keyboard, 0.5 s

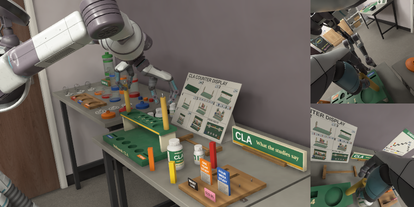R -12 477 1607, 0 100 -1, 100 0 -6, 34, tips 22 31 153, 34 84 154, 9 85 154. L -203 478 1920, 0 100 0, 87 0 49, 10, tips 30 -42 153, 35 -76 155, 7 -70 153. Base. Camera 744, -3 29 96, 99 10 0

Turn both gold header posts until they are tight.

R> s1 q44 L> x10
